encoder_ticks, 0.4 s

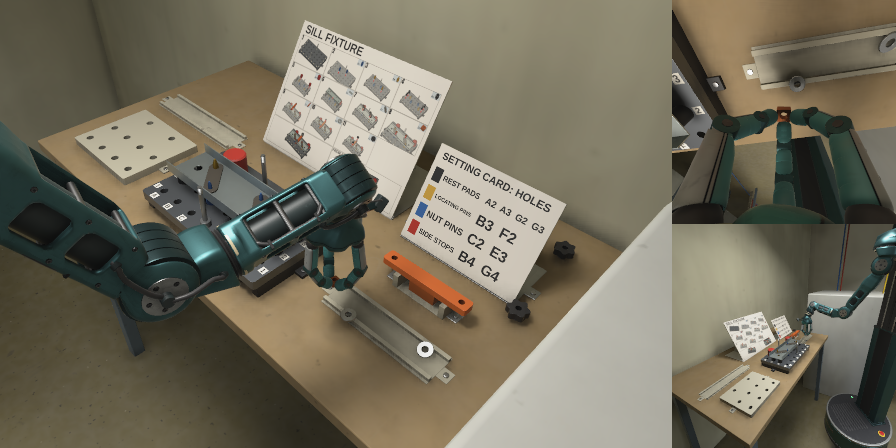R joints 50 24 78 33 -87 120, 410 -304 94, -8 4 -100, -97 -24 7, 10, tips 0 -18 152, 15 9 152, -4 2 151. Torso joints 824. Base. Camera -232 -387 776, 75 9 -66, 13 -99 1
2614,2317,2932,2428,1062,3416,10,0,-18,152,15,9,152,-4,2,151,824,0,0,2048

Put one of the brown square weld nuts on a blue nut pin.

2474,2350,2922,2406,1104,3506,0,0,-14,151,11,6,150,-3,0,150,824,0,0,2048
